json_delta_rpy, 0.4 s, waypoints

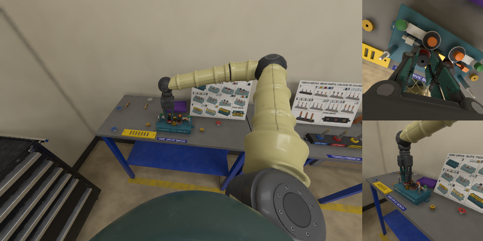R 684 -346 107, -1 0 -100, -52 -85 1, 24. Base. Head -35 45. Camera 117 -47 702, 58 -41 -71, -57 -82 0

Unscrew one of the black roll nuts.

{"arm": {"position": {"x": 0.9, "y": 0.2, "z": -0.5}, "rotation": {"roll": 0.3, "pitch": -0.1, "yaw": 47.0}, "grip": 0.17}}
